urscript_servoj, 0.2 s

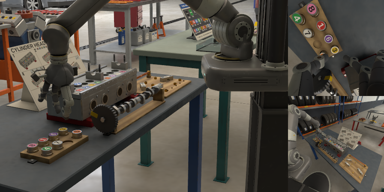R joints -24 46 -15 86 -4 57 46, 675 136 110, 2 -5 -100, 57 -82 5, 45, tips 0 -36 176, 30 123 159, 0 33 178, -30 123 159. Torso joints 806. Base. Camera 327 1646 614, 3 -96 -29, -100 -3 -1
servoj([-0.4212, 0.8114, -0.2662, 1.4945, -0.0756, 0.9924, 0.8112])
rq_move(180)
set_thumb([0.000, -0.036, 0.176])
set_index([0.030, 0.123, 0.159])
set_middle([0.000, 0.033, 0.178])
set_ring([-0.030, 0.123, 0.159])
set_torso([0.806])
set_base([0.000, 0.000, 0.0000])

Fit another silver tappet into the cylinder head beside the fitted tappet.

servoj([-0.4125, 0.8500, -0.2540, 1.5079, -0.0432, 0.9207, 0.8255])
set_index([0.030, 0.125, 0.156])
set_ring([-0.030, 0.125, 0.157])
set_base([0.000, 0.000, -0.0001])
